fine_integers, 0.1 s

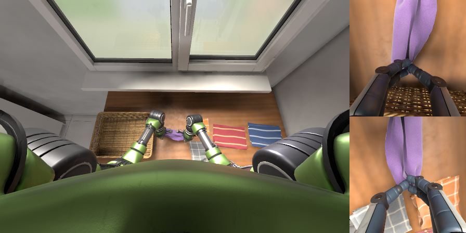R 302 -74 64, 13 14 -98, 98 -16 11, 0, tips 0 -6 145, 12 6 148, -12 6 145. L 325 83 60, 13 -13 -98, -98 13 -14, 0, tips 0 9 146, 12 -2 147, -12 -4 146. Base. Head 0 69. Camera 88 0 1016, 36 0 -93, 0 -100 0
30234,-7412,6356,-23575,-20266,-2926,0,0,-599,14546,1151,596,14782,-1151,635,14464,32496,8286,6020,-20493,23517,-2849,0,0,869,14550,1151,-224,14736,-1152,-422,14614,0,0,0,-7,11997

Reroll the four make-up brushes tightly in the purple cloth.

31236,-7626,6353,-23597,-20298,-3012,0,0,427,14028,1152,-628,14259,-1151,364,14346,33393,8185,5969,-20541,23382,-2914,0,0,-241,14046,1152,770,14313,-1152,235,14305,2,1,0,-12,11994
